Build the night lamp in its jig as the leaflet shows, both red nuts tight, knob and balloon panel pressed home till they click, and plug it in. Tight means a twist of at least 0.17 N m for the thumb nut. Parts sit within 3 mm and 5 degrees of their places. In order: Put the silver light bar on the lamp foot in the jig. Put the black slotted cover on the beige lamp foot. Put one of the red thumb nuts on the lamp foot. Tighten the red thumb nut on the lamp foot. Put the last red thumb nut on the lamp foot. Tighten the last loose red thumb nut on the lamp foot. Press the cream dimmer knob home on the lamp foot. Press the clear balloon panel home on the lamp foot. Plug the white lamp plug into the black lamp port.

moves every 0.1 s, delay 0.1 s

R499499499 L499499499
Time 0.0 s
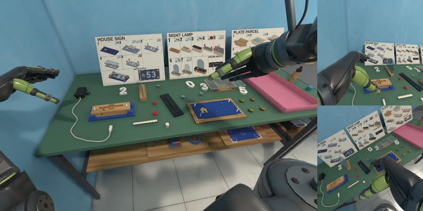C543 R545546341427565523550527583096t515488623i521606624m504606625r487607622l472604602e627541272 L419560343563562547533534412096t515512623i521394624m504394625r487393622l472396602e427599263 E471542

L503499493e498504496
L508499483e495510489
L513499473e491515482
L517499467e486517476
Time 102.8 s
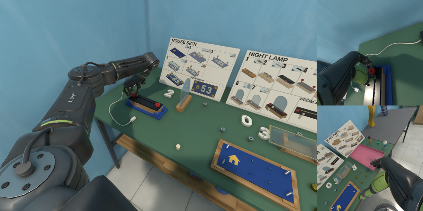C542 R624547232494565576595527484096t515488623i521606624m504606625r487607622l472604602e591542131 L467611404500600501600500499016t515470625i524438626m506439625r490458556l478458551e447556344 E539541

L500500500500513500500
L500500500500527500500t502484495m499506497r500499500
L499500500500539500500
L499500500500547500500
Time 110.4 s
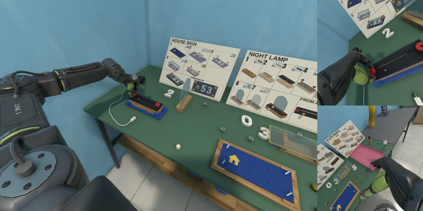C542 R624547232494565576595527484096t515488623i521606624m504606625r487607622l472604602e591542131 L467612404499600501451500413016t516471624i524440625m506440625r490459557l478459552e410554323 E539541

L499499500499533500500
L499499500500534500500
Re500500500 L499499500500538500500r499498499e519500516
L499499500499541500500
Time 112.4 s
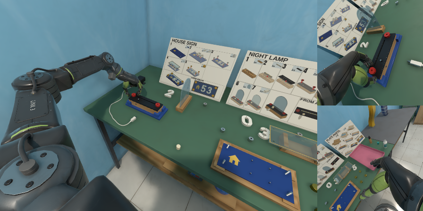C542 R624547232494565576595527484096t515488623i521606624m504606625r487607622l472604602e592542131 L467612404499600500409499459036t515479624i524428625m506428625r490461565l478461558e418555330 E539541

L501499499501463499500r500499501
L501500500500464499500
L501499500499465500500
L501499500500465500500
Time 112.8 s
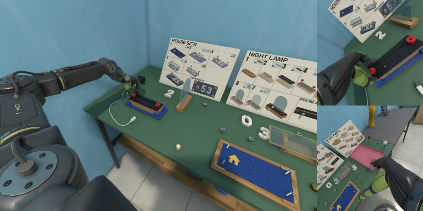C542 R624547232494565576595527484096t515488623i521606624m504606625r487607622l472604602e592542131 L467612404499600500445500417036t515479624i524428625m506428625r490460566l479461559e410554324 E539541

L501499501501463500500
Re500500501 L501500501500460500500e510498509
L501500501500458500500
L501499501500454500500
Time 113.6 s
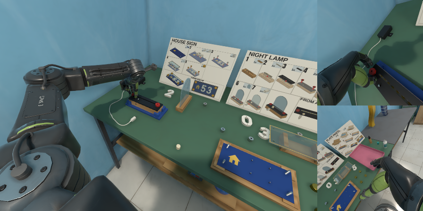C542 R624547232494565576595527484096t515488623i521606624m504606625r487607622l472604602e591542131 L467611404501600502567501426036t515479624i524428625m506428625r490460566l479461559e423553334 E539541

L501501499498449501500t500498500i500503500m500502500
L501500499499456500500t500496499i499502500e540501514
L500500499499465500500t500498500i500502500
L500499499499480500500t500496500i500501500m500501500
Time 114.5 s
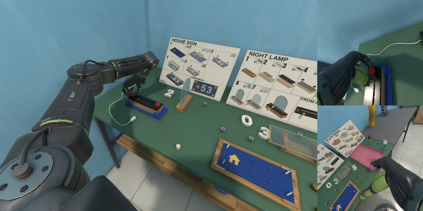C542 R624546232494565576595527484096t515488623i521606624m504606625r487607622l472604602e592542131 L467611404500600501600500499028t515474624i524431625m506431625r490460566l479461559e446554344 E539541

L499500499500498500500t500496500i500506499
L499499499500498500500t500496500i500505500m500504500
L499499500500498500500t500502500i500505500m500504500
L500500500500500500500m500504500
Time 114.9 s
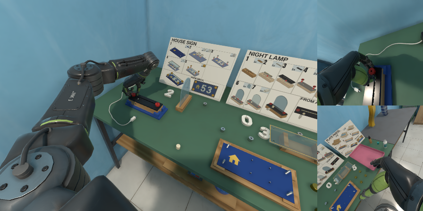C542 R624546232494565576595527484096t515488623i521606624m504606625r487607622l472604602e591542131 L466611404500600501600500501021t515472624i524437625m506435625r490460566l479461559e447555344 E539541

Li499500500m500504500
Lm500504500
L500499500500501500500i500499500m500505500
L500499500500512500500t500496499i500503499m500501499
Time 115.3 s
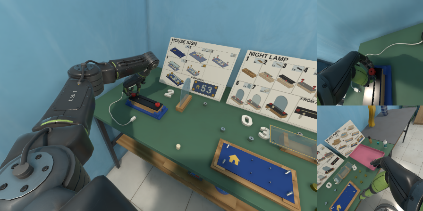C542 R624546232494565576595527484096t515488623i521606624m504606625r487607622l472604602e592542131 L466611404500600501600500501021t515474624i523438626m506439625r490460566l479461559e447555344 E539541

L501499500500525500500t500491498i500506498m500502498r500500498l500500498
L500499500500537500500t500492499i499505499r500500497
L500498500500547500500l501500497
L500498499501551500500t500493499i499504499m500503499r500500497e455495481
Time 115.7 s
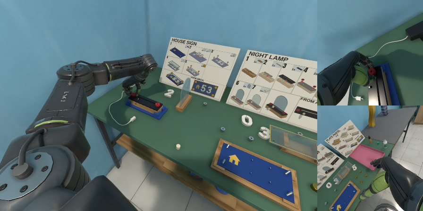C542 R624546232494565576595527484096t515488623i521606624m504606625r487607622l472604602e591542131 L466611404499600500594501467018t516472624i524439625m506440625r490460564l479461558e438554341 E539541

L500498499501551500500t500491498i499506499m500504499r500500497l501499498
L500498500500551500500t500490497i499507498m500505498l500500498
L500498500500551500500t500489497m500506498r500500497l500500498
L499498500500549500500t500487496i499508497m500506497l500500498
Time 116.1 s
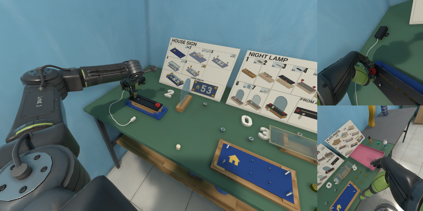C542 R624547232494565576595527485096t515488623i521606624m504606625r487607622l472604602e591542131 L467612404499600500544501410017t516471624i524439626m506440625r490460561l479460555e420553332 E539541

L499498500500546499500r500499497l500499498
L499498500500542499500l500499498
L499497500500538499500t499489497r500499498l500499498
L499498500500536500500
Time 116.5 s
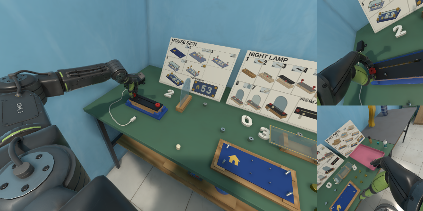C542 R624547232494565576595527484096t515488623i521606624m504606625r487607622l472604602e591542131 L467612404499600500482500402016t516470624i524439626m506440625r490460559l479460553e410553324 E539541

L499498500500535500500r499499499l500499499
L499498500499534500500
L499499501499534500500
L500499500499537499500i498509497r500499499e517501515
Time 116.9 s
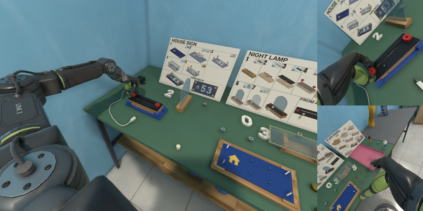C542 R624547232494565576595527484096t515488623i521606624m504606625r487607622l472604602e591542131 L467612404498600501428499431016t516471624i524439626m506440625r490458557l478458551e411554324 E539541

L500498500499540499500
L500499500500540500500
L499499500500536500500
L499499500499528500500t499493498i499505498m500503499
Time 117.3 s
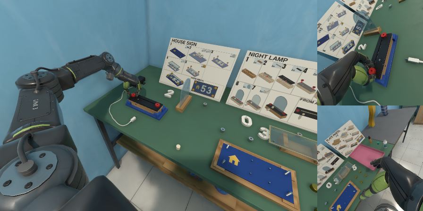C542 R624547232494565576595527484096t515488623i521606624m504606625r487607622l472604602e591542131 L467612404499600502402499482016t516471624i524439626m506440625r490458556l478458551e421555332 E539541

L499499500499515500500t500499500i500501500m500501500
Lt500502500i500498500m500498500
L499498499499499500500t500504500i500497500m500497500
Lt500508500i500491500m500491500r500501502l500501501
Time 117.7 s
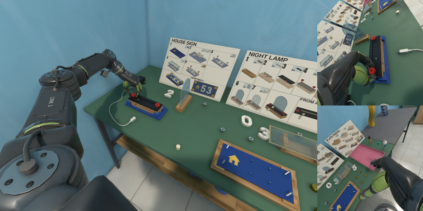C542 R624547232494565576595527484096t515488623i521606624m504606625r487607622l472604602e591542131 L467612404500600502400499509019t516471624i525437626m506438625r490458556l478458551e429557337 E539541

Lt499506500i500490499m500490499r500503503l500500503
L501499500500501500500i499492499m500490499r500502506l501502505
L501499500i499498500m500496500l500501503
L501499500500495500500m500500501l501503504e493494497
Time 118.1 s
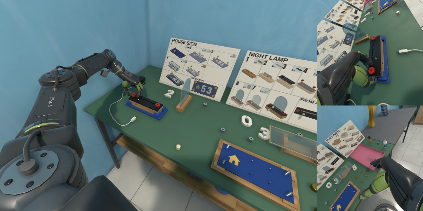C542 R624547232494565576595527484096t515488623i521606624m504606625r487607622l472604602e591542131 L467612404500600501400499508035t515478624i524427625m506428625r490460559l478459554e430557337 E539541

L500498500500482500500r500500502e478493489
L500498499500471500500i500501500r500500502l501501503
L499498499500463500500m500501500r500500502
L500499500500459500500r500500502
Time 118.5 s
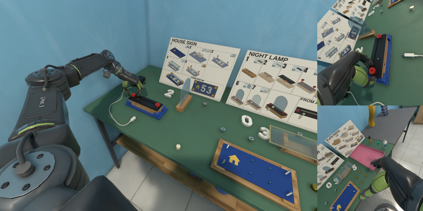C542 R624547232494565576595527485096t515488623i521606624m504606625r487607622l472604602e591542131 L467612404499600501401499484036t515478624i524428626m506428626r490460563l479462558e421554333 E539541

L501499500500461500500r500500502l500499501
L501499499500463499500
L501499499500464499500
L501499500500465500500
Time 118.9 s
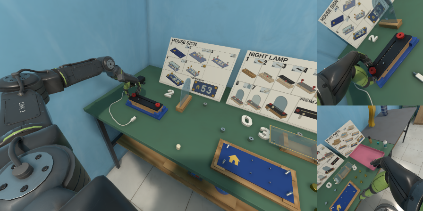C542 R624547232494565576595527484096t515488623i521606624m504606625r487607622l472604602e592542131 L466612404499600500427499431035t515478624i524428626m506428626r490460566l479461559e411553325 E539541

L501499500500465500500
L500499500501463500500
L500499501501460500500
L501500501500458500500
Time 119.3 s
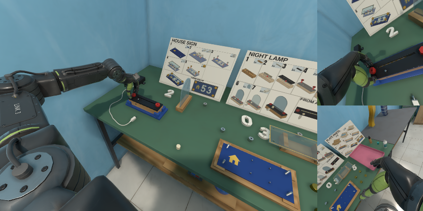C542 R624547232494565576595527484096t515488623i521606624m504606625r487607622l472604602e592542131 L466612404499600501473500404035t515478624i524428626m506428626r490460566l479461559e410553324 E539541

L501500501500455500500e522498519
L501500501500451500500
L501500501499449500500
L501501500499448501500e541499525
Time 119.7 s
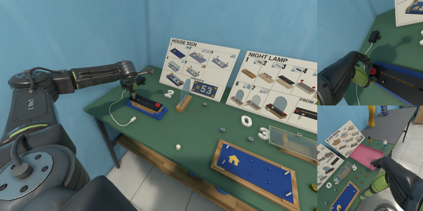C542 R624547232494565576595527484096t515488623i521606624m504606625r487607622l472604602e591542131 L467612404500600501540501408035t515478624i524428626m506428626r490460566l479461559e419554331 E539541

L501501499499448501500
L500500500499449501500t500499500i500502500m500502500
L500500499499455500500t500497500
L501500499499463500500t500500501e534501510
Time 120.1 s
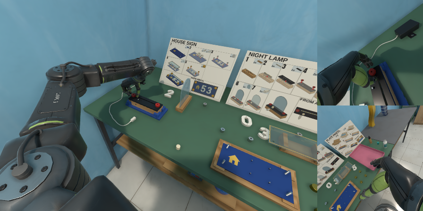C542 R624547232494565576595527484096t515488623i521606624m504606625r487607622l472604602e591542131 L466612405500600502593501463035t515478624i524428626m506428625r490460566l479461559e436554341 E539541

L501500499499477500500t500497500i500502500m500502500
L501498499499491500500t500499500i500501500m500501500
Lt500499500
Lm500499500
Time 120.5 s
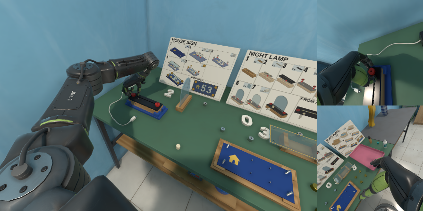C542 R624546232494565576595527484096t515488623i521606624m504606625r487607622l472604602e591542131 L466611404500600501600500499031t515476625i524430626m506431625r490460566l479461559e446554343 E539541

Lt500498500i500503500m500503500
L499500500t500495500i500505500m500505500
Lt500495500i500505500
Lt500495500i500506500m500506500
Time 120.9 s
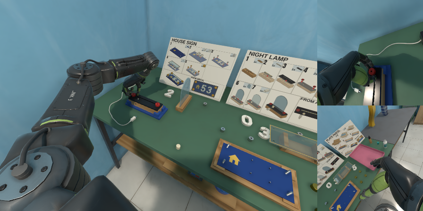C542 R624546232494565576595527484096t515488623i521606624m504606625r487607622l472604602e591542131 L466611404500600500600500499024t515473624i524434626m506434626r490460566l479461559e446554344 E539541

Lt499500500i500506500m500505500
Lt500501500i500506500m500506500
Lt500497499i500502499m500501499
Lt501490498i499502499m500502499r500499499l500500499
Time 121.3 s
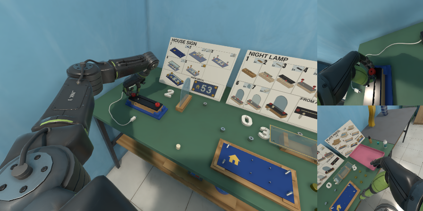C542 R624546232494565576595527484096t515488623i521606624m504606625r487607622l472604602e591542131 L466611404500600500600500499020t515474625i524439626m506439626r490460566l479461559e446554344 E539541

Lt501484496i499504498m500504497r500500497l500500497
L500500500501509501500t501483495i499506498m500506497l501500497
L500499500501522501500i499507498r500500497
L499499500500535500500t501485496m500507498r500500497l501499498
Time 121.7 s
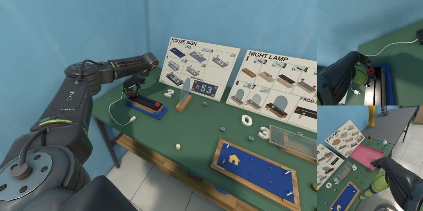C542 R624546232494565576595527484096t515488623i521606624m504606625r487607622l472604602e591542131 L466611404499600501599501489017t516470624i524439625m506439625r490460563l479461557e445554343 E539541

L499499500500545500500i499508498l501500498
L499498500500550500500r500500497l500500498
L499498500500552500500i499507498r500500497l500500498e455497478
L499498500500552500500
